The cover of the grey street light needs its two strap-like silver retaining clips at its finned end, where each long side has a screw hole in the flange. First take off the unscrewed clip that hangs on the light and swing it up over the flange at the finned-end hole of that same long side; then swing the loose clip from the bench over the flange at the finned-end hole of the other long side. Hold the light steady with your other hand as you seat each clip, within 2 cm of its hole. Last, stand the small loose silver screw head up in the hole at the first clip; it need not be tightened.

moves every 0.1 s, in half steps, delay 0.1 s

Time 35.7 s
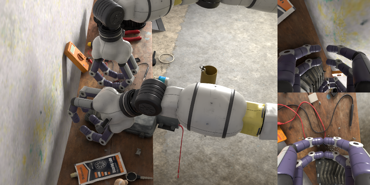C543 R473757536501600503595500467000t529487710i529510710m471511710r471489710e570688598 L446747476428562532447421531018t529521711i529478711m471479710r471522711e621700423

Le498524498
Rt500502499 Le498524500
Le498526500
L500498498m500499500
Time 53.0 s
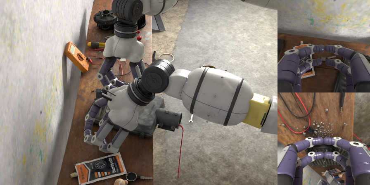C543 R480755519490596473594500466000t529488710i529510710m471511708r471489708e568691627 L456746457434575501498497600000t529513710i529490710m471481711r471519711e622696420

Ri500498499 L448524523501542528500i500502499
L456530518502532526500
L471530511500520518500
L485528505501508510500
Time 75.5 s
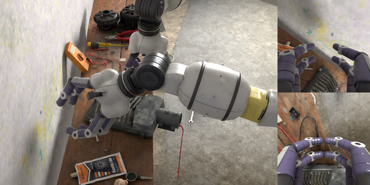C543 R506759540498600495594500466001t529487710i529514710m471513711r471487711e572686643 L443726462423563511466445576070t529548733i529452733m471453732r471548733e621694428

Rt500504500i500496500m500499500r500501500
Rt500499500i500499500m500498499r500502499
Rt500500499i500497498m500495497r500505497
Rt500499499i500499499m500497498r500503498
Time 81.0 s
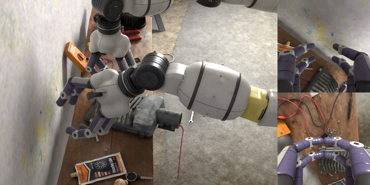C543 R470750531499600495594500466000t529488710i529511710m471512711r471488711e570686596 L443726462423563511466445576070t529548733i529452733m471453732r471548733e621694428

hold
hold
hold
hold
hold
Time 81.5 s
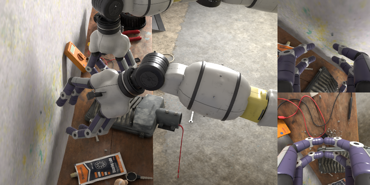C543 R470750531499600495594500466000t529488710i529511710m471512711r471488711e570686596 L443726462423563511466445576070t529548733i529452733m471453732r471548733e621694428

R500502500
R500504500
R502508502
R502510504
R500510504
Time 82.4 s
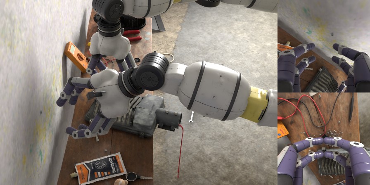C543 R471753532499600495594500466000t529488710i529511710m471512711r471488711e570687599 L443726462423563511466445576070t529548733i529452733m471453732r471548733e621694428

hold
hold
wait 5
R500498500
hold
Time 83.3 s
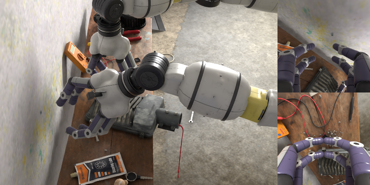C543 R470753532499600495594500466000t529488710i529511710m471512711r471488711e570687599 L443726462423563511466445576070t529548733i529452733m471453732r471548733e621694428

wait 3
R500502500
hold
R500504500
hold
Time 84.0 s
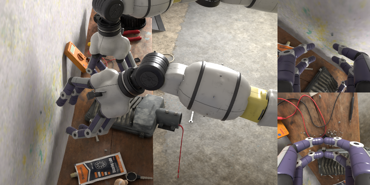C543 R470753532499600495594500466000t529488710i529511710m471512711r471488711e570687599 L443726462423563511466445576070t529548733i529452733m471453732r471548733e621694428

hold
R500502500
hold
R500504500
hold
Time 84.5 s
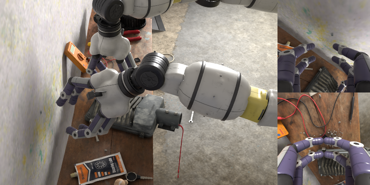C543 R471753532499600495594500466000t529488710i529511710m471512711r471488711e570687599 L443726462423563511466445576070t529548733i529452733m471453732r471548733e621694428

R500500500
hold
hold
hold
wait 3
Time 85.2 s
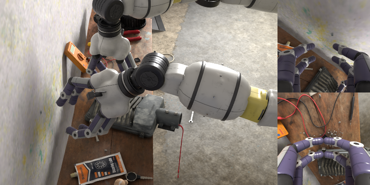C543 R471753532499600495594500466000t529488710i529511710m471512711r471487711e570688599 L443726462423563511466445576070t529548733i529452733m471453732r471548733e621694428

hold
R498498500
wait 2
R502502500
hold
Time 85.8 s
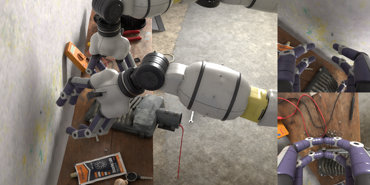C543 R470753532499600495594500466000t529488710i529511710m471512711r471487711e570687599 L443726462423563511466445576070t529548733i529452733m471453732r471548733e621694428

R500502500
R498502500
hold
R500504500
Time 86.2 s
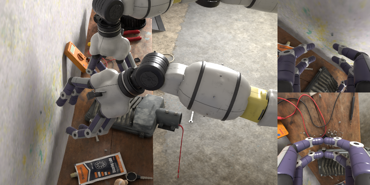C543 R470754532499600495594500466000t529488710i529511710m471512711r471487711e570688599 L443726462423563511466445576070t529548733i529452733m471453732r471548733e621694428

hold
hold
R500500500m500497499r500503499
hold
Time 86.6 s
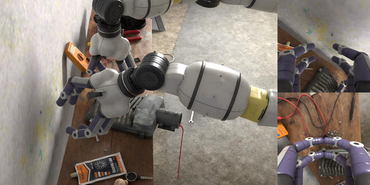C543 R470754532498600495594500466000t529488710i529511710m471512710r471488710e570688599 L443726462423563511466445576070t529548733i529452733m471453732r471548733e621694428

hold
hold
hold
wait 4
R502498500
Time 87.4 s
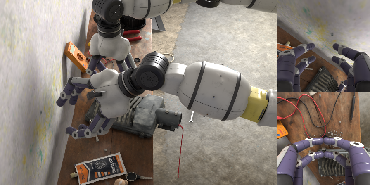C543 R470754532499600495594500466000t529488710i529511710m471512711r471488710e570688599 L443726462423563511466445576070t529548733i529452733m471453732r471548733e621694428

R502498498
hold
hold
R500502500
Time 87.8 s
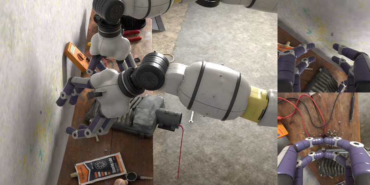C543 R471753531498600495594500466000t529488710i529511710m471512711r471488710e570688599 L443726462423563511466445576070t529548733i529452733m471453732r471548733e621694428

hold
hold
hold
hold
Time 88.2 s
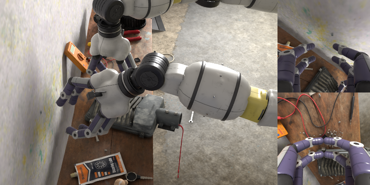C543 R471754531499600495594500466000t529488710i529511710m471512711r471488710e570688599 L443726462423563511466445576070t529548733i529452733m471453732r471548733e621694428

R502500500
hold
hold
hold
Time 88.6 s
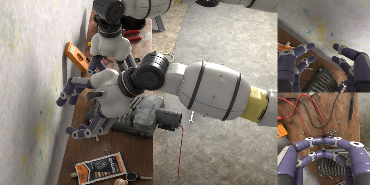C543 R471754531498600495594500466000t529488710i529511710m471512711r471488710e570688600 L443726462423563511466445576070t529548733i529452733m471453732r471548733e621694428

hold
R500502500
hold
R500502500
R500502500
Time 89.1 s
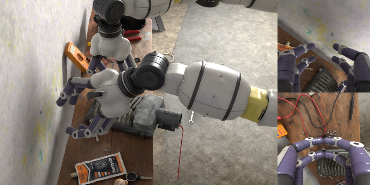C543 R471754531499600495594500466000t529488710i529511710m471512711r471488710e570688600 L443726462423563511466445576070t529548733i529452733m471453732r471548733e621694428

hold
R500504500
hold
R500500500
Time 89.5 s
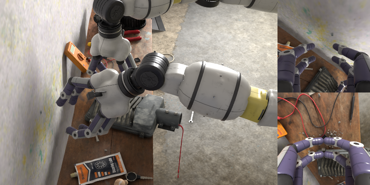C543 R471754531498600495594500466000t529488710i529511710m471512711r471489710e569688600 L443726462423563511466445576070t529548733i529452733m471453732r471548733e621694428

hold
hold
hold
hold
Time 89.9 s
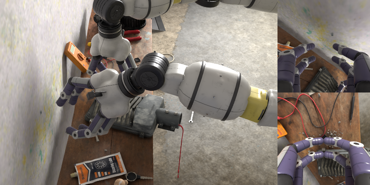C543 R471754531499600495594500466000t529488710i529511710m471512711r471489710e569688600 L443726462423563511466445576070t529548733i529452733m471453732r471548733e621694428

hold
hold
hold
hold
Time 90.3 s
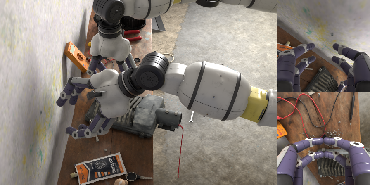C543 R471754531499600495594500466000t529488710i529511710m471511711r471489710e569688600 L443726462423563511466445576070t529548733i529452733m471453732r471548733e621694428

hold
hold
hold
hold
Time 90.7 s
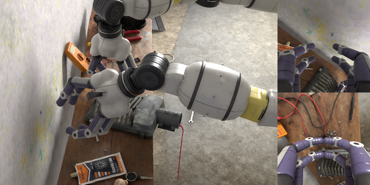C543 R471754531499600495594500466000t529488710i529511710m471511711r471489710e569688600 L443726462423563511466445576070t529548733i529452733m471453732r471548733e621694428

hold
hold
hold
hold
hold
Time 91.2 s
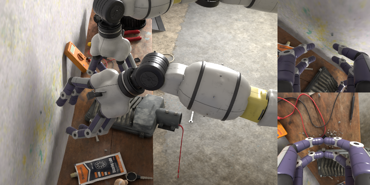C543 R471754531499600495594500466000t529488710i529511710m471511711r471489710e569688600 L443726462423563511466445576070t529548733i529452733m471453732r471548733e621694428

hold
hold
hold
hold
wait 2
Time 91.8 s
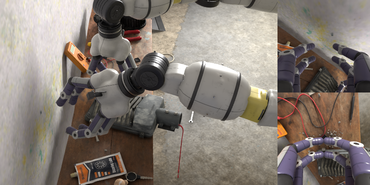C543 R471754531499600495594500466000t529488710i529511710m471511711r471489710e569688600 L443726462423563511466445576070t529548733i529452733m471453732r471548733e621694428

hold
hold
hold
hold
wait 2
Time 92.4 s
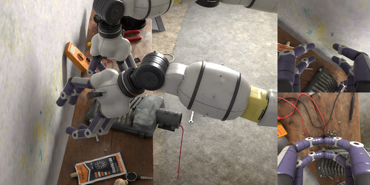C543 R471754531499600495594500466000t529488710i529511710m471511711r471489710e569688600 L443726462423563511466445576070t529548733i529452733m471453732r471548733e621694428

hold
hold
hold
hold
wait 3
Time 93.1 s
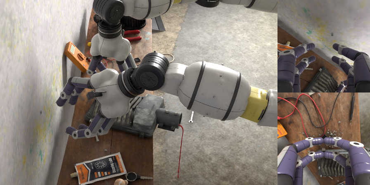C543 R471754531499600495594500466000t529488710i529511710m471511711r471489710e569688600 L443726462423563511466445576070t529548733i529452733m471453732r471548733e621694428

hold
hold
hold
hold
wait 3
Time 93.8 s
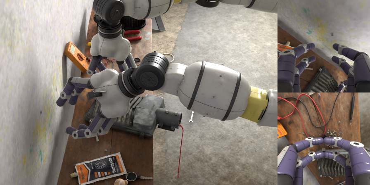C543 R471754531499600495594500466000t529488710i529511710m471511711r471489710e569688600 L443726462423563511466445576070t529548733i529452733m471453732r471548733e621694428

hold
hold
hold
hold
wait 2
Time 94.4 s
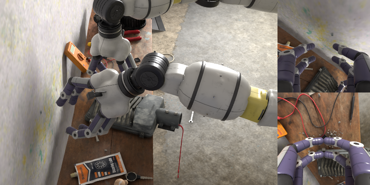C543 R471754531499600495594500466000t529488710i529511710m471511711r471489710e569688600 L443726462423563511466445576070t529548733i529452733m471453732r471548733e621694428

hold
hold
hold
hold
hold
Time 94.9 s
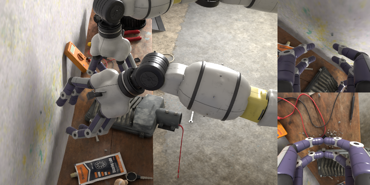C543 R471754531499600495594500466000t529488710i529511710m471511711r471489710e569688600 L443726462423563511466445576070t529548733i529452733m471453732r471548733e621694428

hold
hold
hold
hold
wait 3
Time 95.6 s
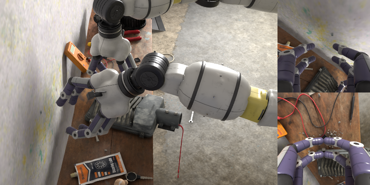C543 R471754531499600495594500466000t529488710i529511710m471511711r471489710e569688600 L443726462423563511466445576070t529548733i529452733m471453732r471548733e621694428

hold
hold
hold
hold
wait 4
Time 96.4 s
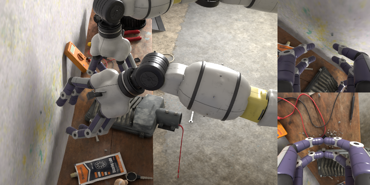C543 R471754531499600495594500466000t529488710i529511710m471511711r471489710e569688600 L443726462423563511466445576070t529548733i529452733m471453732r471548733e621694428

hold
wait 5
Rt500499500i500501500m500499499r500501499
Rt500495500i500505500m500504499r500496499
Rt500491502i500510501m500510500r500490500
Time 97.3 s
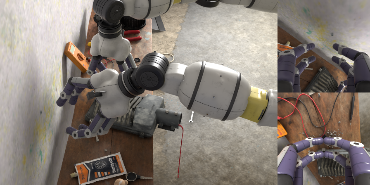C543 R471754531499600495594500466000t529488710i529511710m471511711r471489710e569688600 L443726462423563511466445576070t529548733i529452733m471453732r471548733e621694428

Rt500491501i500510501m500511501r500489501
Rm500508501r500492501
hold
hold
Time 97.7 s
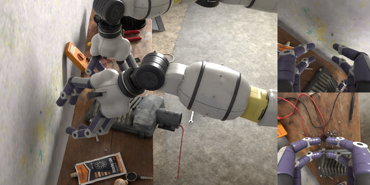C543 R471754531499600495594500466018t529478711i529521711m471522711r471478711e569688600 L443726462423563511466445576070t529548733i529452733m471453732r471548733e621694428

Ri500501500
hold
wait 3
R500498500
R500494500
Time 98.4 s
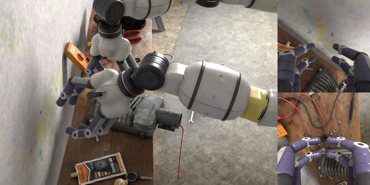C543 R471754531499600495594500466020t529477711i529523711m471523711r471477711e569688600 L443726462423563511466445576070t529548733i529452733m471453732r471548733e621694428

R500488500
R500484500
R500480502
R500476502
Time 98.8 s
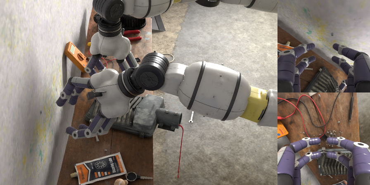C543 R471752531499600495594500466020t529477711i529523711m471523711r471477711e570687599 L443726462423563511466445576070t529548733i529452733m471453732r471548733e621694428

R503466510
R508454521
R513448535
R516450546
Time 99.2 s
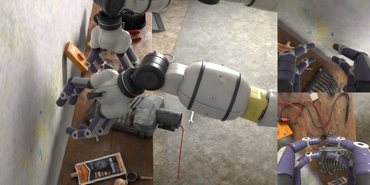C543 R472744534498600495594500466020t529477711i529523711m471523711r471477711e570682603 L443726462423562511466445576070t529548733i529452733m471453732r471548733e621694428

R518458548
R516468542e503480551
R511478531
R508486521
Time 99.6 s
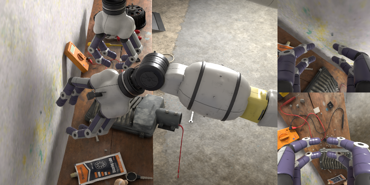C543 R475736543497600495594501466020t529477711i529523711m471523711r471477711e571678615 L443726462423562511466445576070t529548733i529452733m471453732r471548733e621694428

R505496513
hold
hold
hold
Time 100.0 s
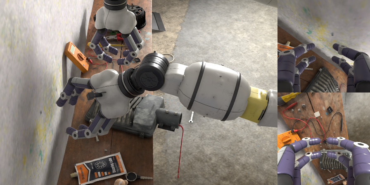C543 R476735545498600495594500466020t529477711i529523711m471523711r471477711e571678617 L443726462423563511466445576070t529548733i529452733m471453732r471548733e621694428

hold
hold
hold
hold
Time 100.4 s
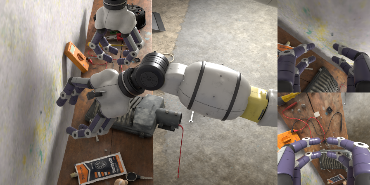C543 R476735545499600495594500466020t529477711i529523711m471523711r471477711e571678616 L443726462423563511466445576070t529548733i529452733m471453732r471548733e621694428

hold
hold
hold
hold
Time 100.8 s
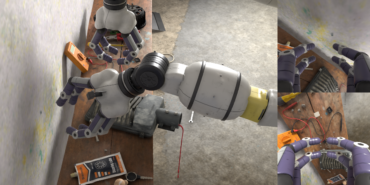C543 R476734545499600495594500466020t529477711i529523711m471523711r471477711e571678616 L443726462423563511466445576070t529548733i529452733m471453732r471548733e621694428

hold
hold
hold
hold
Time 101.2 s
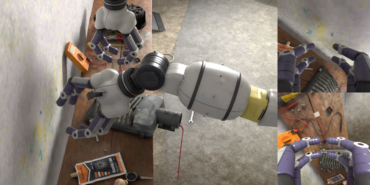C543 R476734545499600495594500466020t529477711i529523711m471523711r471477711e571678616 L443726462423563511466445576070t529548733i529452733m471453732r471548733e621694428

hold
hold
hold
hold
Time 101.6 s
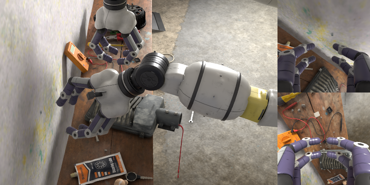C543 R476734545499600495594500466020t529477711i529523711m471523711r471477711e571678616 L443726462423563511466445576070t529548733i529452733m471453732r471548733e621694428

done
